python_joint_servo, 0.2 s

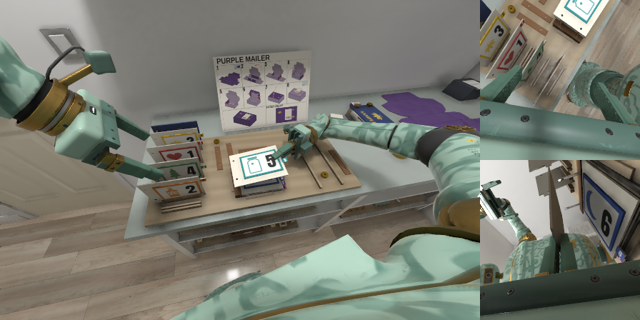R joints 62 64 -78 83 -48 98 -49, 416 -249 114, -23 96 -12, -3 -13 -99, 4. L joints 121 44 -96 121 130 -73 16, 416 68 266, 8 -46 -88, -99 -17 0, 110. Torso joints 295. Base. Head -21 51. Camera 154 -27 504, 58 -22 -78, -36 -93 0
right.servo_j([1.082, 1.120, -1.367, 1.441, -0.830, 1.717, -0.862])
right.gripper.move(0.004)
left.servo_j([2.110, 0.767, -1.674, 2.118, 2.276, -1.277, 0.284])
left.gripper.move(0.110)
torso.move(0.295)
base.move(0.000, 0.000, 0.000)
head.move(-0.366, 0.894)

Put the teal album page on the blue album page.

right.servo_j([1.075, 1.101, -1.372, 1.411, -0.845, 1.735, -0.887])
right.gripper.move(0.000)
